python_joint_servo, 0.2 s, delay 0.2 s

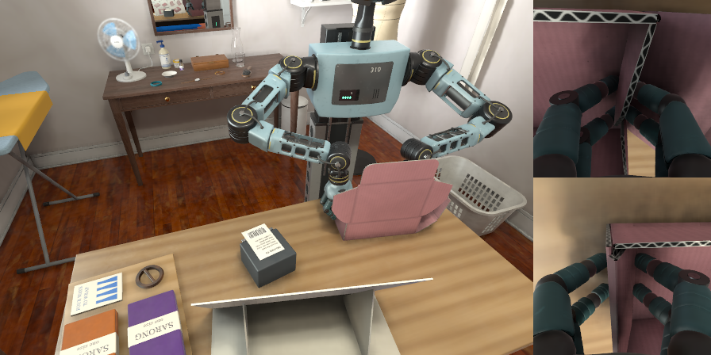R joints 66 46 -90 114 70 -76 -23, 392 -120 808, 0 10 -99, -4 99 10, 23, tips 19 -20 130, 19 19 129, -19 18 129, -19 -20 129. L joints 62 37 -87 111 57 -84 -12, 413 94 802, 12 0 -99, -4 100 0, 0, tips 18 4 130, 19 -9 130, -19 -5 130, -19 8 130. Torso joints 678. Base. Camera 1134 -413 1520, -80 6 -60, 9 100 -2
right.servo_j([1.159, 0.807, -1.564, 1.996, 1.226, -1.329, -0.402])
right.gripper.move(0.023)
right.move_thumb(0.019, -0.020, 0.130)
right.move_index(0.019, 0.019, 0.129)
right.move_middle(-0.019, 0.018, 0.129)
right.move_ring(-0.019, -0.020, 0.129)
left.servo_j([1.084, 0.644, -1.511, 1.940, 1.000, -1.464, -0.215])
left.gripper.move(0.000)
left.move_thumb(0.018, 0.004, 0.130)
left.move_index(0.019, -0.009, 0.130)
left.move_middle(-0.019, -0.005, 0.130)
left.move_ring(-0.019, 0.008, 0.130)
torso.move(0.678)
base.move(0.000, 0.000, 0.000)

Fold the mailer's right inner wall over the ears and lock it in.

right.servo_j([1.178, 0.738, -1.599, 1.959, 1.189, -1.421, -0.362])
right.gripper.move(0.000)
right.move_thumb(0.019, -0.013, 0.128)
right.move_index(0.019, 0.006, 0.125)
right.move_middle(-0.019, 0.005, 0.125)
right.move_ring(-0.019, -0.005, 0.125)
left.servo_j([1.080, 0.642, -1.513, 1.925, 1.010, -1.461, -0.228])
left.move_thumb(0.020, -0.015, 0.119)
left.move_index(0.017, 0.023, 0.108)
left.move_middle(-0.021, 0.023, 0.111)
left.move_ring(-0.021, -0.020, 0.112)
